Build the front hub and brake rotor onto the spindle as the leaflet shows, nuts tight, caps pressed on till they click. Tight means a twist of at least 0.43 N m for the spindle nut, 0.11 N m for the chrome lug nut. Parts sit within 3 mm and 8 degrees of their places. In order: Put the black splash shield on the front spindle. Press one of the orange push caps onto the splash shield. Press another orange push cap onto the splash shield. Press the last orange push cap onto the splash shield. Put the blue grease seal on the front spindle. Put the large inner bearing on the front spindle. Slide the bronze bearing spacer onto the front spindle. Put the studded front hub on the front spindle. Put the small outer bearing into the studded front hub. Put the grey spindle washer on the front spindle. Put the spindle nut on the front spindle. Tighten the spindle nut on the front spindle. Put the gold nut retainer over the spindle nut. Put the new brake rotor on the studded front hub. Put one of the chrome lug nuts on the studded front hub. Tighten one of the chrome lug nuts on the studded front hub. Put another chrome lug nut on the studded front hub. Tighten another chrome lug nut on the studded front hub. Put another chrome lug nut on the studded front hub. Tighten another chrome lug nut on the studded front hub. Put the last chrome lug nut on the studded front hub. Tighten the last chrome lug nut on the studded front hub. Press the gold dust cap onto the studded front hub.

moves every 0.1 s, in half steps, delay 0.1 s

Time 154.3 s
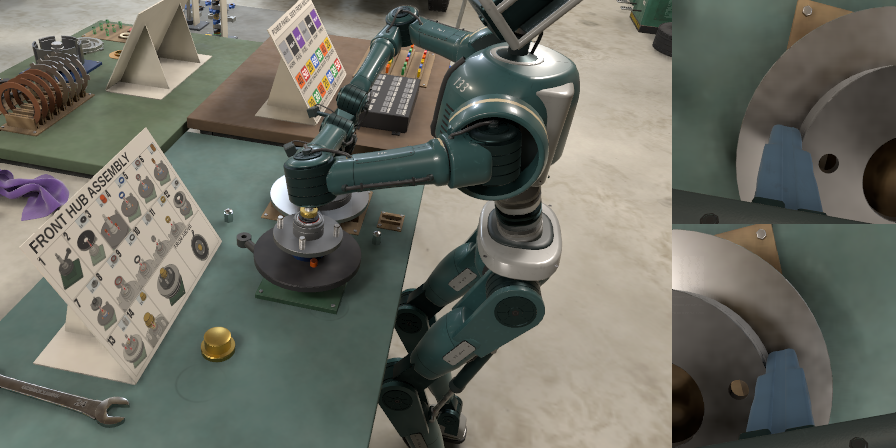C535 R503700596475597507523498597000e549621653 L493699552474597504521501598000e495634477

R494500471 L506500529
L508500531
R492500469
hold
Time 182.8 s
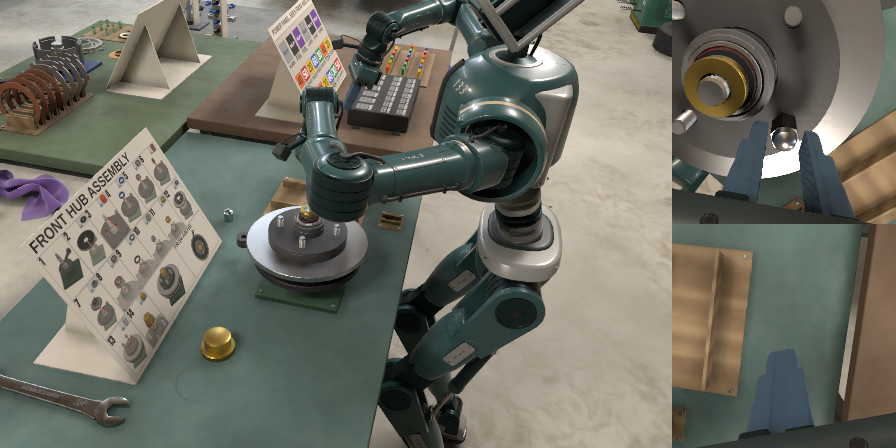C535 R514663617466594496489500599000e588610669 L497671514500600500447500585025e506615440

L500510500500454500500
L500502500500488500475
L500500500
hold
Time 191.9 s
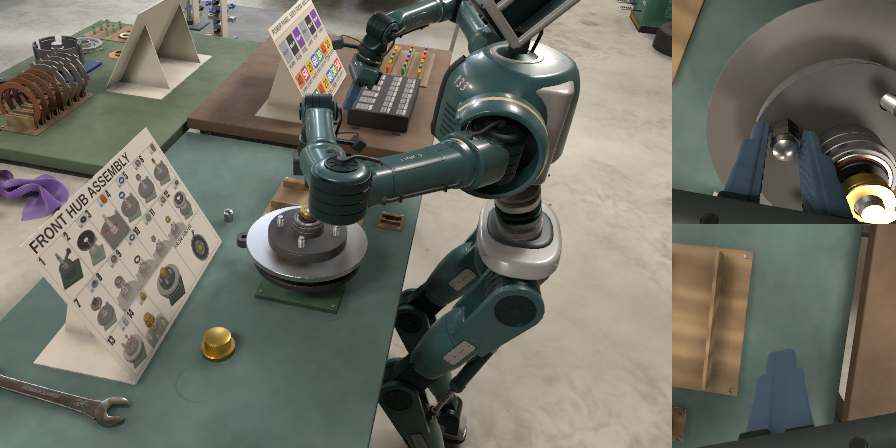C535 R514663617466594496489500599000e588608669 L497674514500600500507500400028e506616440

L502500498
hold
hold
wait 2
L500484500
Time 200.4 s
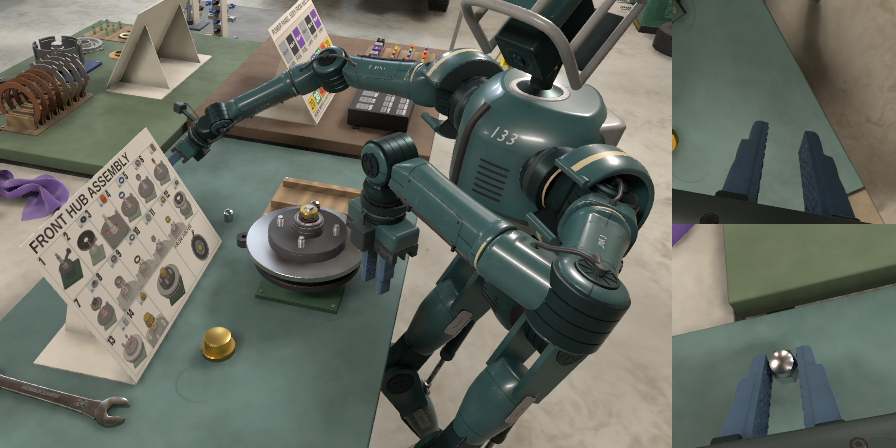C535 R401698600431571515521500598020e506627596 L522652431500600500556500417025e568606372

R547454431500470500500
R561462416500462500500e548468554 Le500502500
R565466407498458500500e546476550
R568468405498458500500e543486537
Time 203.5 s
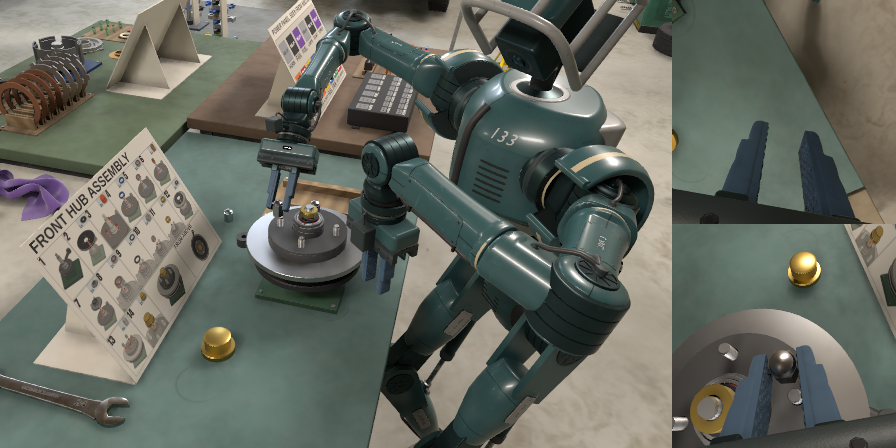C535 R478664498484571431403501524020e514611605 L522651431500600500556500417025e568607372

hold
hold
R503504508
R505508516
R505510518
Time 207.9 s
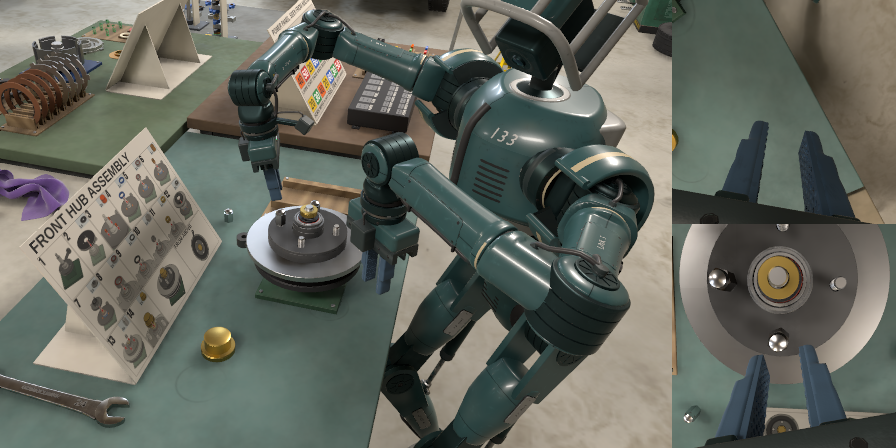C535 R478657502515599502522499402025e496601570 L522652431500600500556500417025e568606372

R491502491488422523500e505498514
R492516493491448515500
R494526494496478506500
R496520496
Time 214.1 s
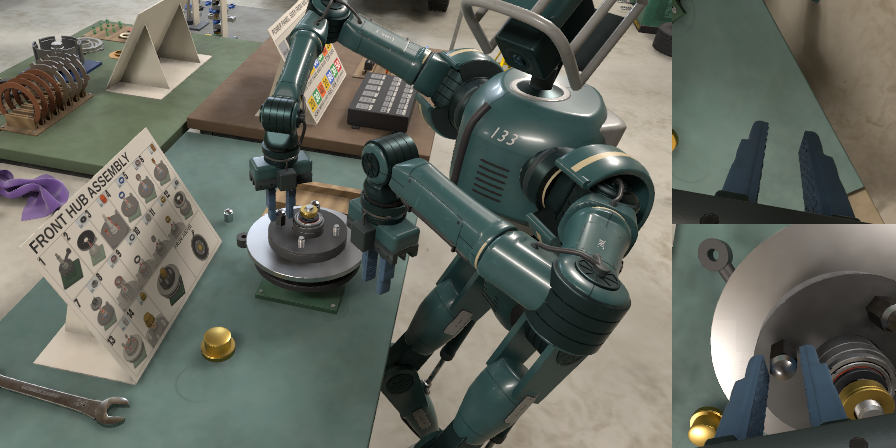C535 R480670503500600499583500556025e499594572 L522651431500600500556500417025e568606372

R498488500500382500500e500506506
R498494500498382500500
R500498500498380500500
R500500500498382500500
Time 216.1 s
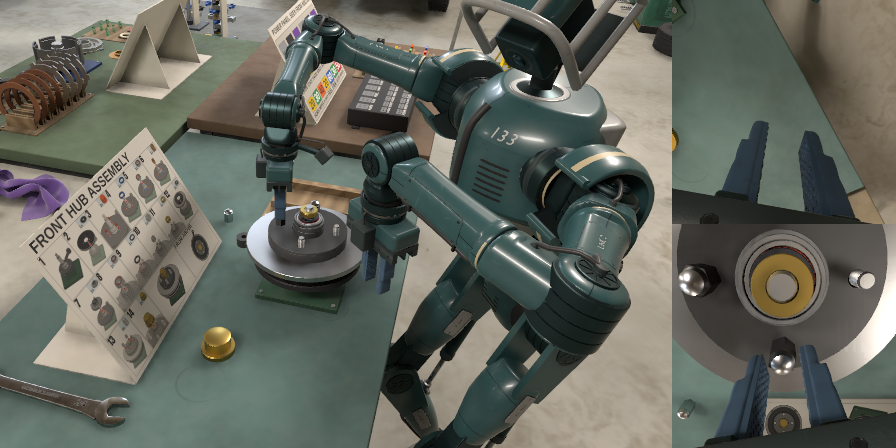C535 R480670503500600500513500401025e496606576 L522651431500600500556500417025e568606372

R500520500498406500500
R500510500500454500500
R500502500500488500475
R500500500
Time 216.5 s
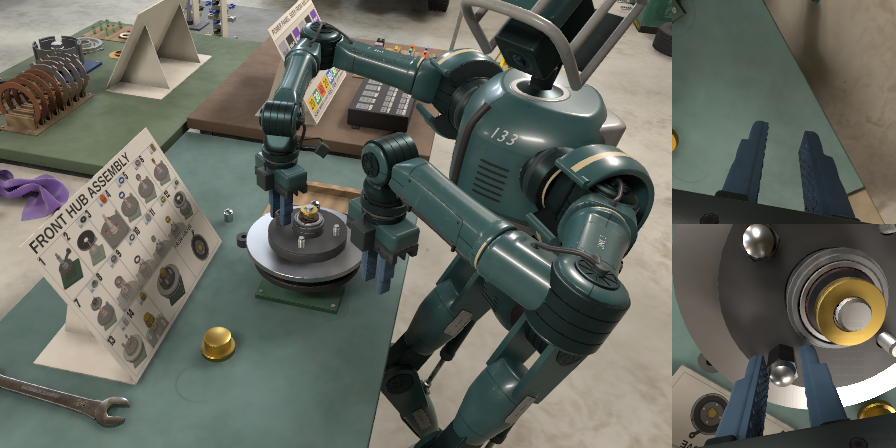C535 R480673503500600500562500421021e496610576 L522652431500600500556500417025e568606372

hold
hold
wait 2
R502500498500550500500e500490496
R502500498500598500500
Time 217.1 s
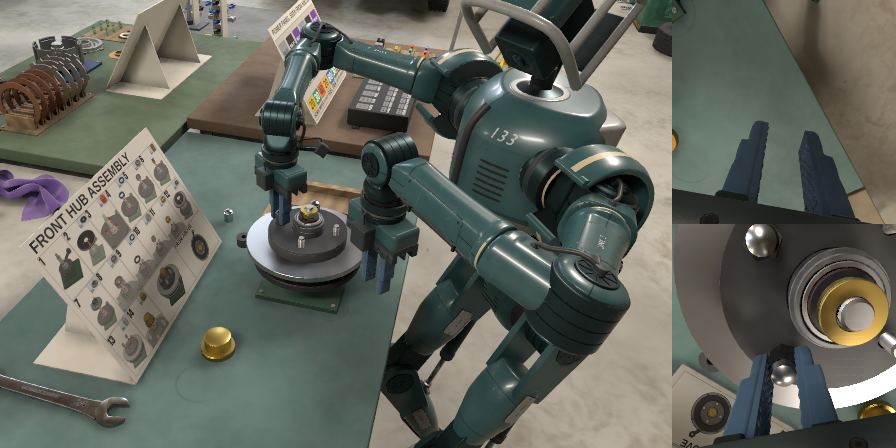C535 R480673503500600500559500419018e496609576 L522652431500600500556500417025e568606372

R502500498500618500500
R502500498500618500500
R502500498502622500500e500488496
R502500498502620500500
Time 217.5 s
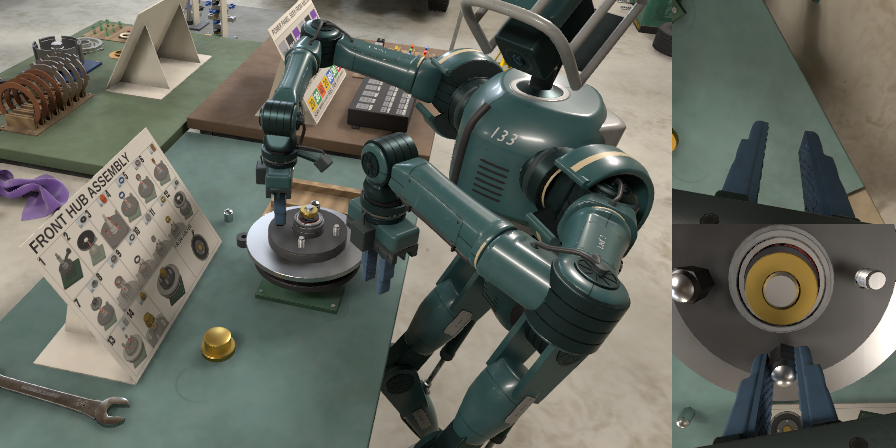C535 R480673503500600499478500402018e496608576 L522651431500600500556500417025e568606372

R502500498502620500500
R502500498502618500500
R502500498502620500500e501486492
R502500498502622498500
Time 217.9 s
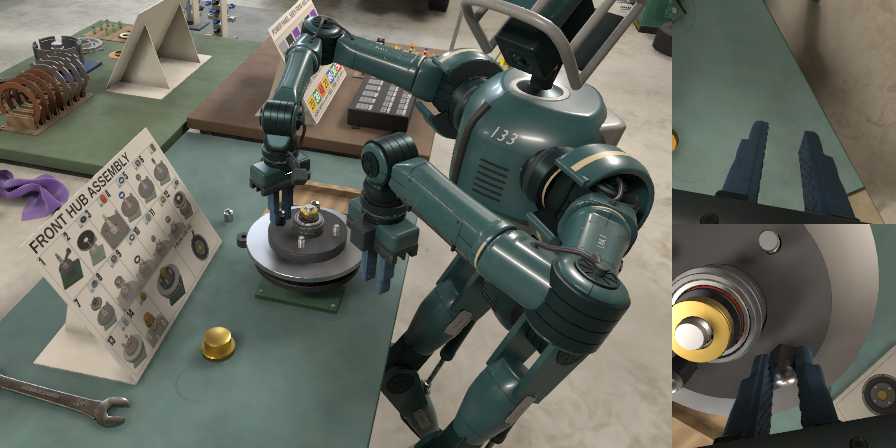C535 R480673503500600499417499444018e496607576 L522652431500600500556500417025e568606372

R502500498502622498500
R500500498502620498500
R500500498502620498500e499488488
R500500498502620498500
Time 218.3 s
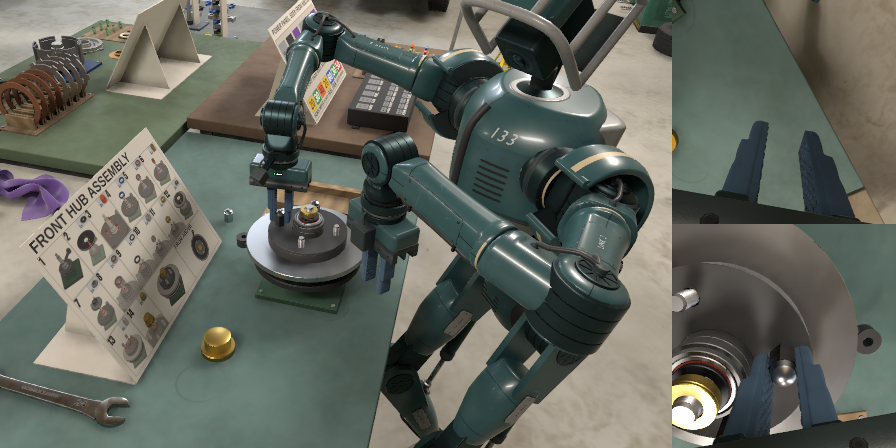C535 R480673503499600499407500538018e497604575 L522651431500600500556500417025e568606372

R500500498502620498500
R500500498502620498500e501486492
R500500498502620498500
R500500498502620498500
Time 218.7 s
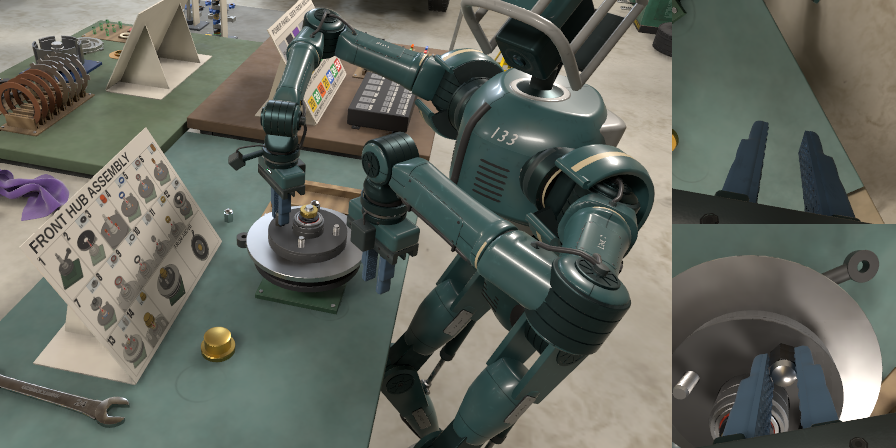C535 R480673503499600499470500595018e497602574 L522651431500600500556500417025e568606372

R500500498502620498500
R500500498502618498500e502482494
R500500498502620498500
R500500500502618498500
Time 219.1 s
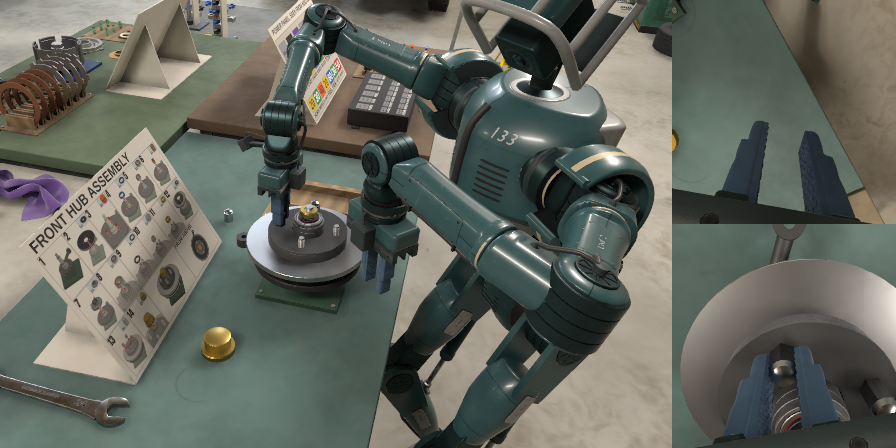C535 R480673503499600500554501584018e497599573 L522651431500600500556500417025e568606372

R500500500500618498500
R500500500502610498500e503484492
R500500500502572498500
R500500500500528498500
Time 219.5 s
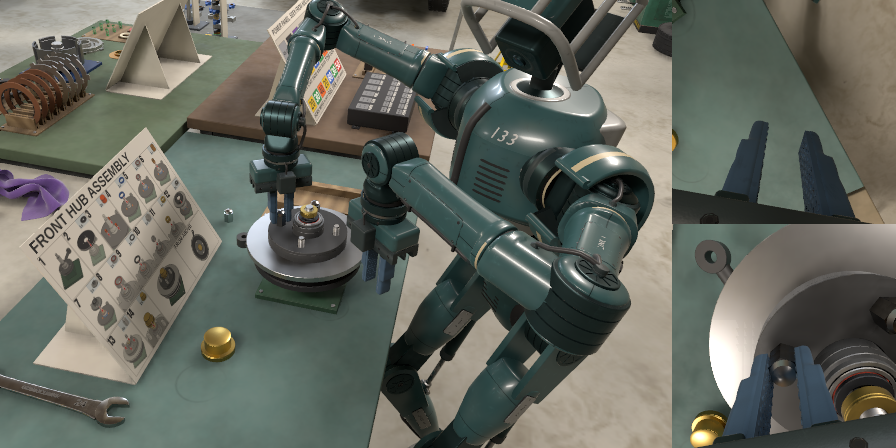C535 R480673503499600500598501519018e498596572 L522652431500600500556500417025e568606372

hold
hold
R500500500500500498510
R500500500500500498508
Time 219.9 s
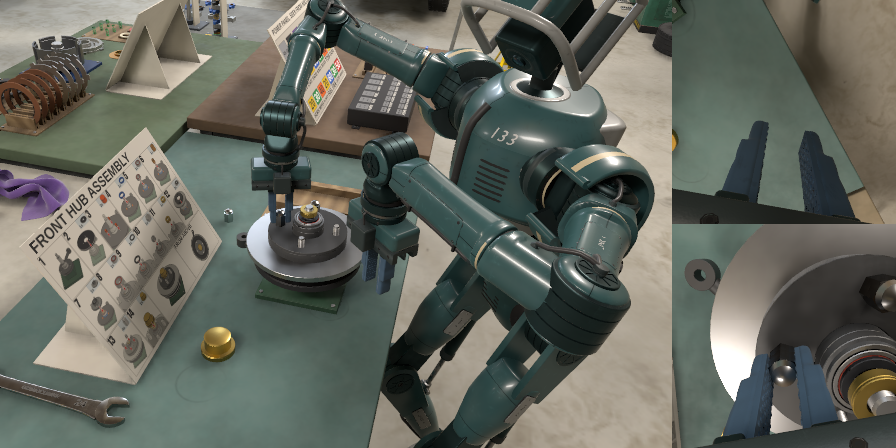C535 R480673503499600500599501514018e498596572 L522651431500600500556500417025e568606372

hold
hold
R502498500500492500500
R500490500500450500500
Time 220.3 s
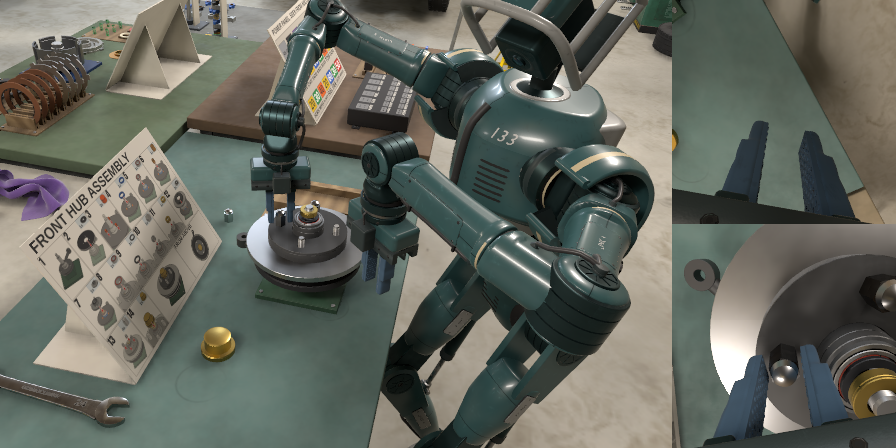C535 R480673503500600500599500514026e498596572 L522651431500600500556500417025e568606372

R500480500500406500500
R500478500500386500500
R500482500500384500500
R500490500498382500500e500506504
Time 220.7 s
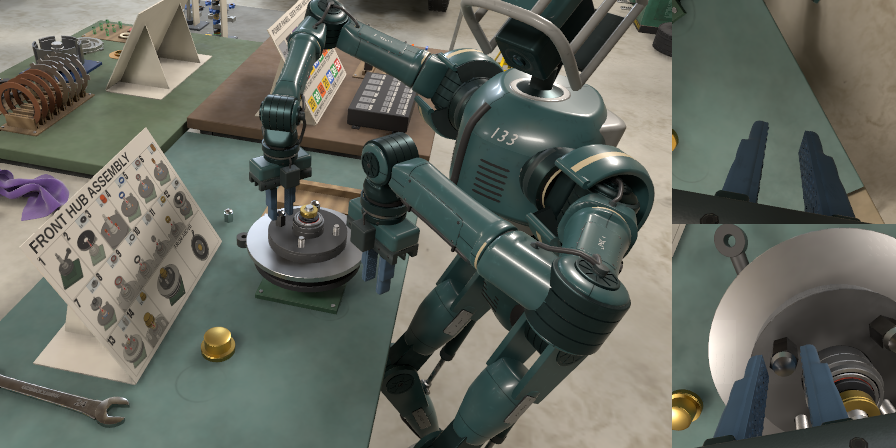C535 R480670503500600500577500564026e498597573 L522651431500600500556500417025e568606372

R500496500498382498500
R500500500500382500500
R498500500500382500500
R500500500498380500500
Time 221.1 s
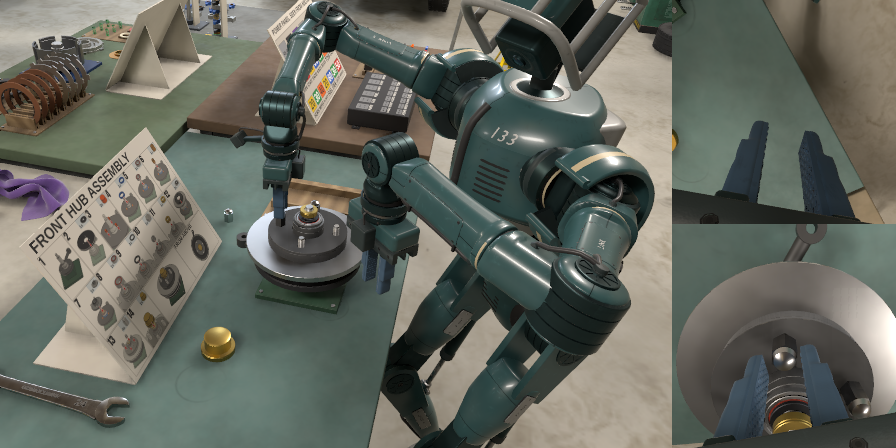C535 R480669503500600500489500599026e497601574 L522652431500600500556500417025e568606372

R500500500498382500500e498510500
R500500500498380500500
R500500498498380500500
R500502500500382500500e498508500
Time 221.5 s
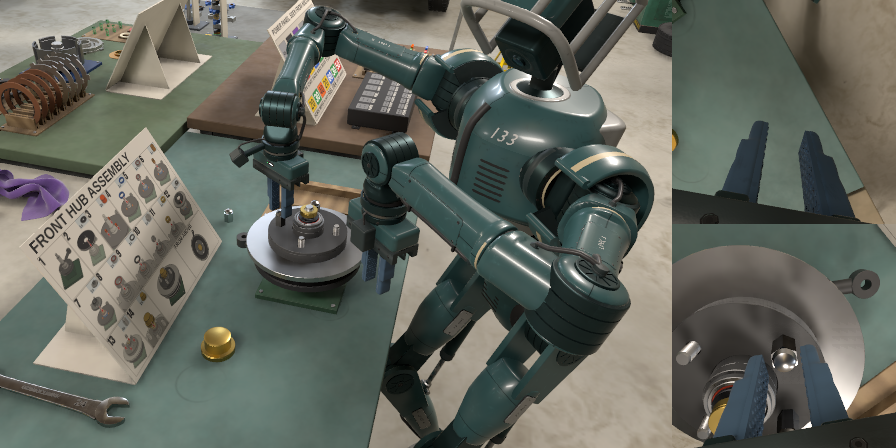C535 R480669503500600499417500555026e497603575 L522652431500600500556500417025e568606372

R500500500500382500500
R500498500500380500500
R500500500498382498500
R500502500498382498500e500506504
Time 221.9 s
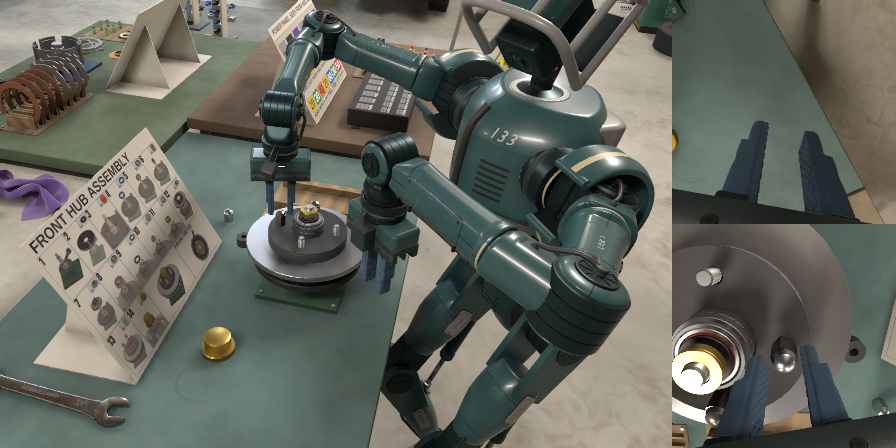C535 R480669503500600500404500472026e496606575 L522651431500600500556500417025e568606372

R500500500498382500500
R500500500498380500500
R500502500500380500500
R500506500500382500500
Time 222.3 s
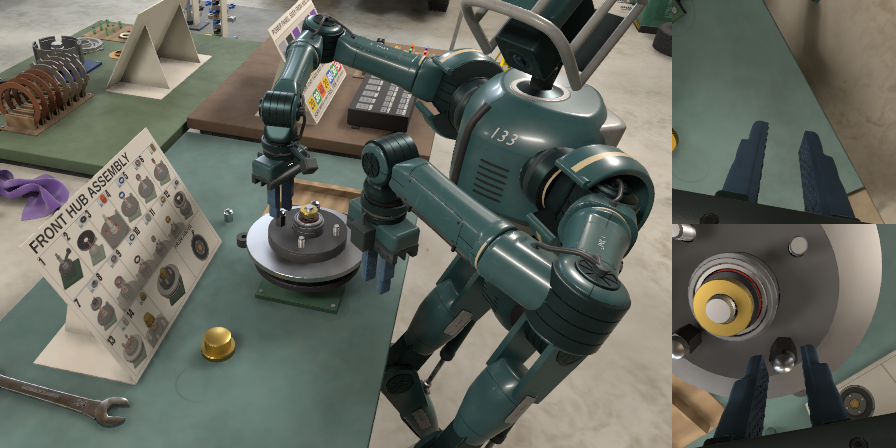C535 R480669503501600500450500413026e496607576 L522651431500600500556500417025e568606372

R502514500498380500500e498510498
R500522500498382500500e498512500
R500524502498388500500e498514500
R500516500500430500500
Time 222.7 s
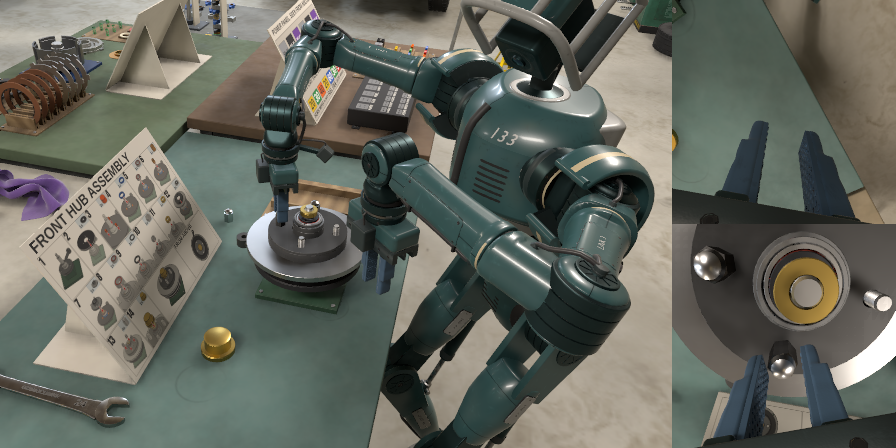C535 R480672503500600500534500406026e496609576 L522651431500600500556500417025e568606372

R500506500500474500474
hold
hold
hold
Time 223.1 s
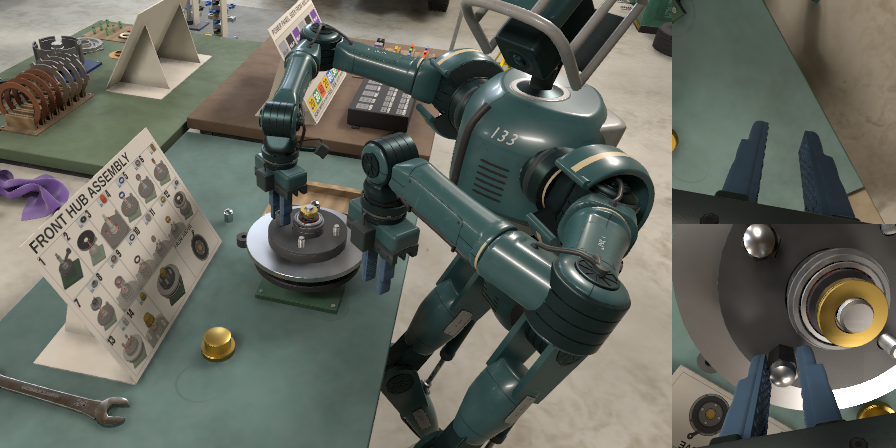C535 R480674503500600500562500421019e496611576 L522652431500600500556500417025e568606372

hold
hold
R502500498500548500500
R502500498500598500500
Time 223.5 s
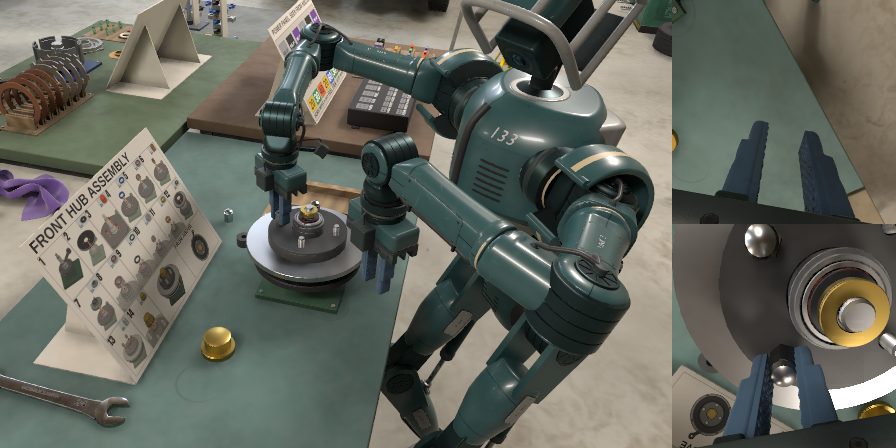C535 R480674503500600500551500414018e496611576 L522652431500600500556500417025e568606372

R502500498500618500500
R502500498502620500500e500490496
R502500498502618500500
R502500498502620500500
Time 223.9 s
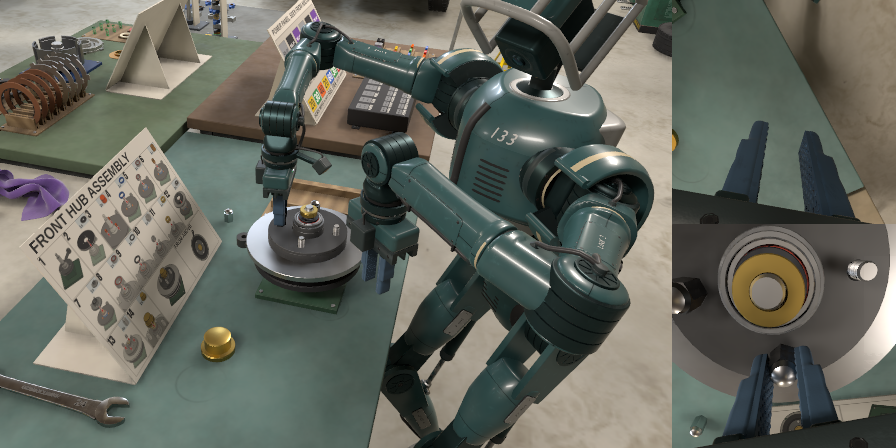C535 R480674503500600499479499402018e496610576 L522652431500600500556500417025e568606372

R502500498502620500500e500490496
R502500498502620500500
R502500498502620498500
R502500498502620498500
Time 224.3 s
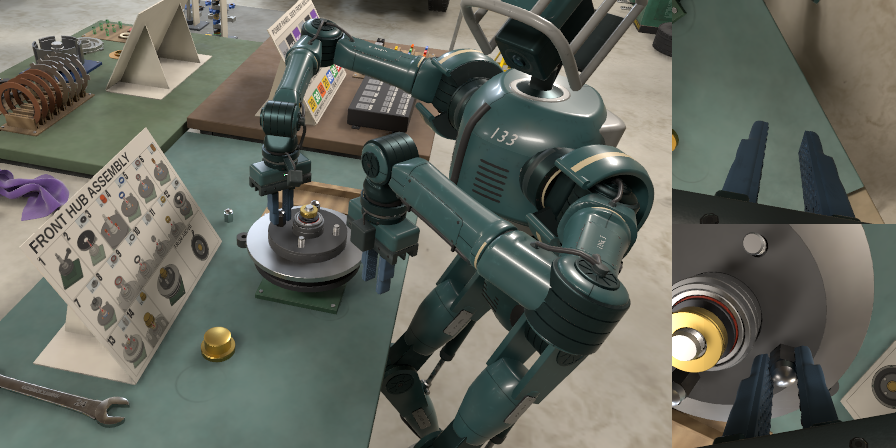C535 R480674503500600499412499453018e496608576 L522651431500600500556500417025e568607372

R500500498502620498500e499488490
R500500498502622498500
R500500498502622498500
R500500498502620498500
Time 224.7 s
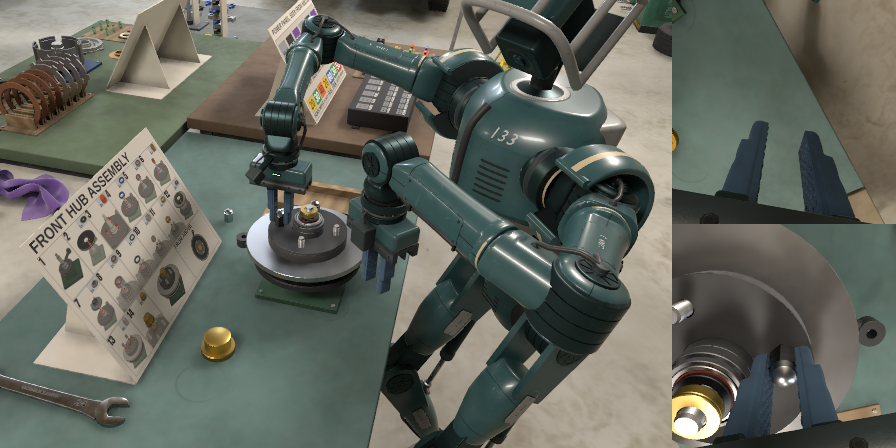C535 R480674503499600499413500548018e496607576 L522651431500600500556500417025e568606372

R500500498502618498500e500486494
R500500498502618498500
R500500498502620498500
R500500498502620498500
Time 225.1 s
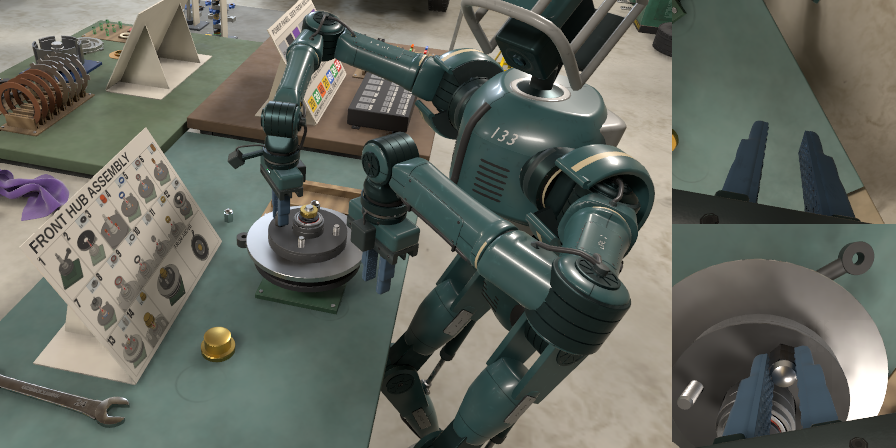C535 R480674503499600499480500598018e496604575 L522651431500600500556500417025e568606372

R500500498502622498500e501486492
R500500498500620498500
R500500498500620498500
R500500498500620498500
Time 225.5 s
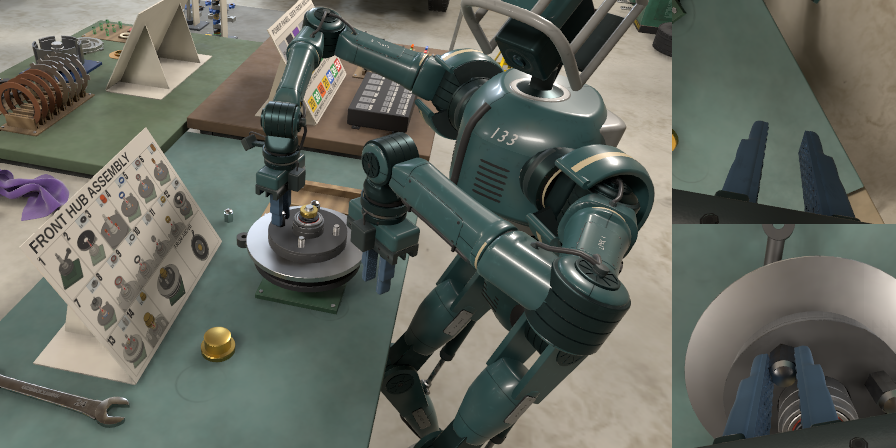C535 R480674503499600500562501578018e497602574 L522652431500600500556500417025e568606372

R500500498500620498500e502484494
R500500500500612498500
R500500500500572498500
hold
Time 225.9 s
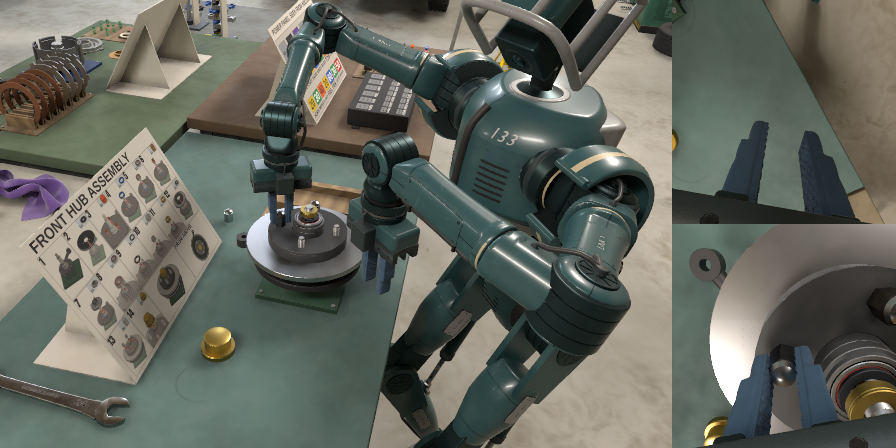C535 R480674503499600500599501516018e497600573 L522652431500600500556500417025e568606372

R500500500500504498500
hold
R500500500500500498510
R500500500500500498507
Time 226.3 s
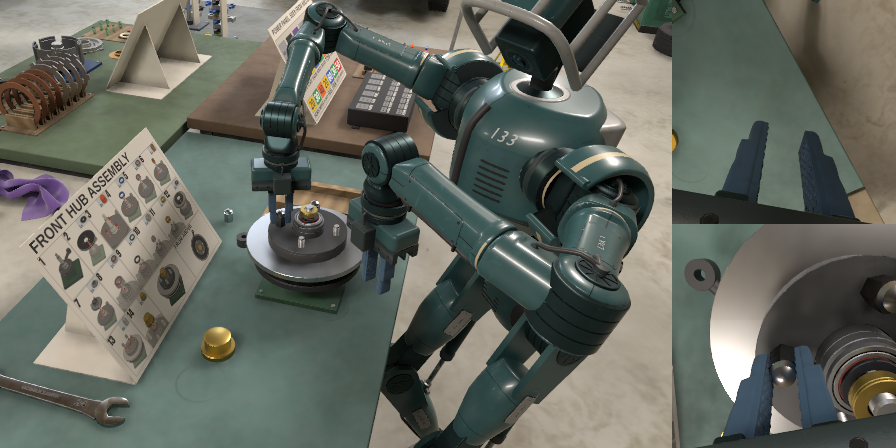C535 R480674503499600500599501514023e497600573 L522651431500600500556500417025e568606372

hold
hold
R502498500500492500500
R500488500500454500500
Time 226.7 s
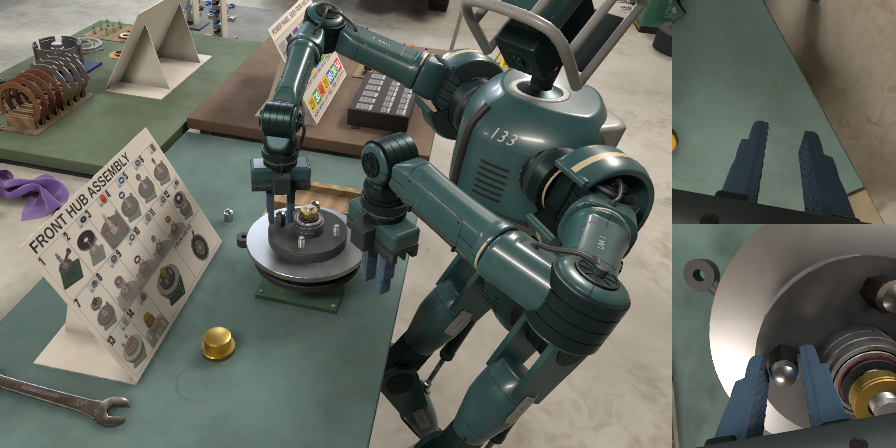C535 R480674503500600500599500516025e497600573 L522651431500600500556500417025e568606372

R500478500500412500500
R500478500498390500500
R500484500498388500500
R498490500500386500500e500504504
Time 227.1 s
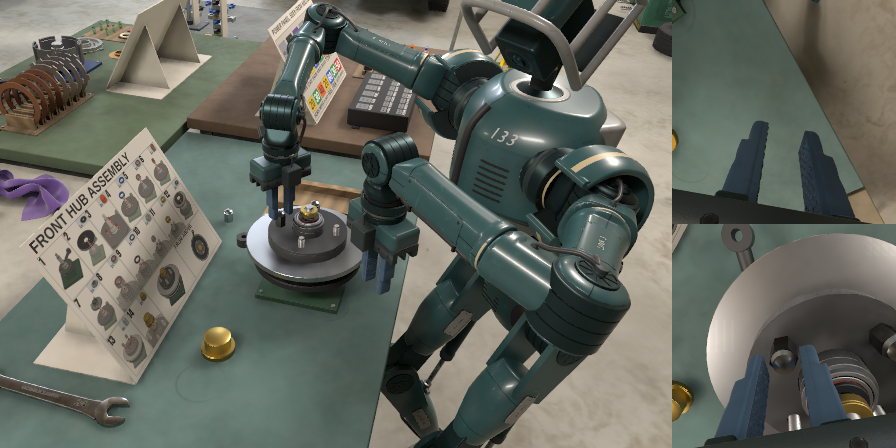C535 R480670503500600499563500578025e497601575 L522651431500600500556500417025e568606372

R498496500500386500500e498504498
R500500498500386500500
R500502500500386498500
R500500500498386498500
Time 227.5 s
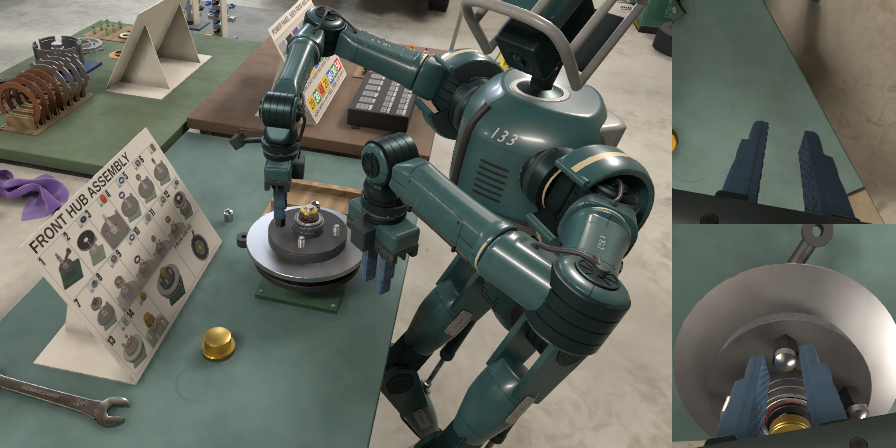C535 R480669503500600500484500599025e497603575 L522652431500600500556500417025e568606372

R500500500498386500500e500506504
R500500500498388500500
R500500500498388500500
R500500500498386500500
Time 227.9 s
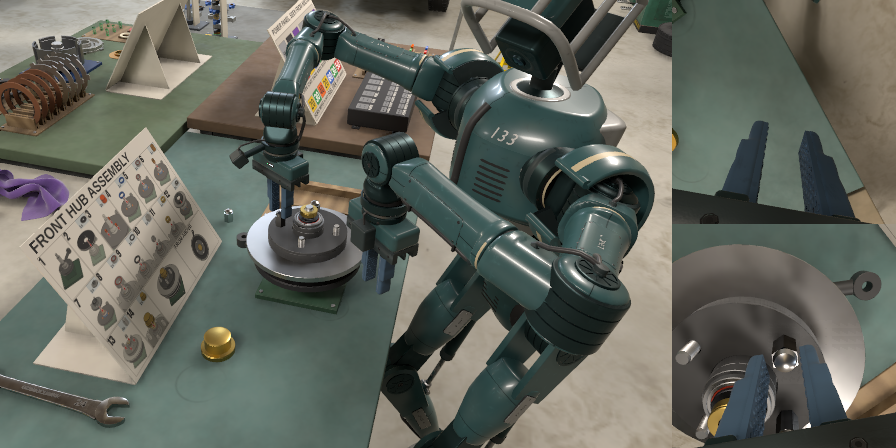C535 R480669503501600500417501555025e496605575 L522652431500600500556500417025e568606372

R500500500498384500500
R500500500500386500500e500502502
R500500500500386500500
R500506498498388500500
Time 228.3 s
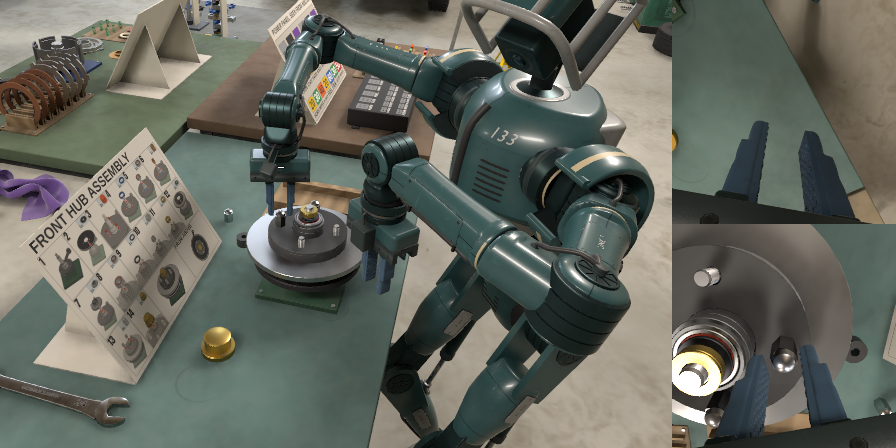C535 R480669503500600500401500485025e496606576 L522652431500600500556500417025e568606372

R500514500498386500500
R500522500498386500500
R500524500500392500500e498512500
R502516500500432500500
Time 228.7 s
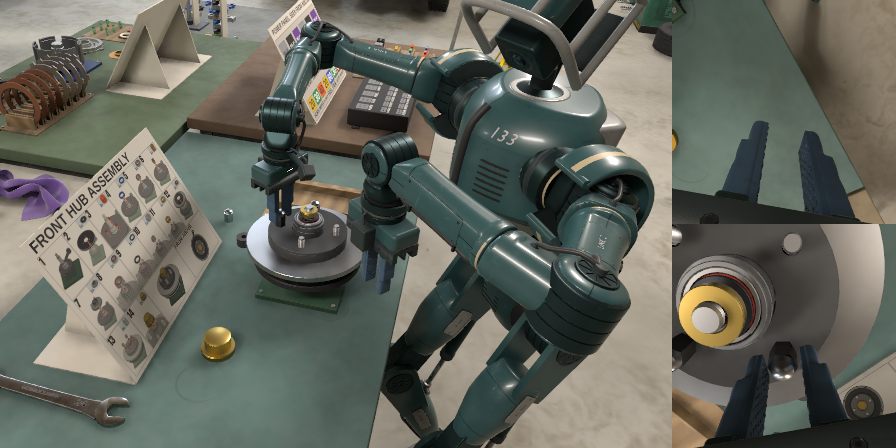C535 R480673503500600500453500412025e496610576 L522652431500600500556500417025e568606372

R500506500500474500475
R500500500
R500500500
hold
hold
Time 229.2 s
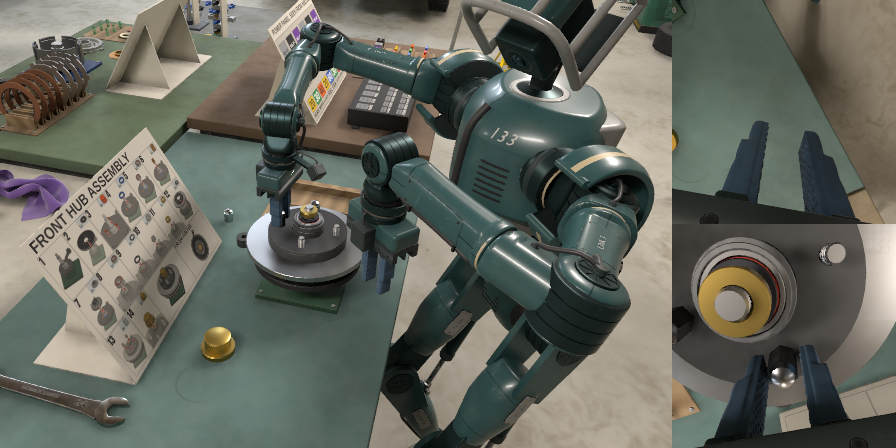C535 R480674503500600500463500407025e496610576 L522651431500600500556500417025e568606372

hold
hold
hold
hold
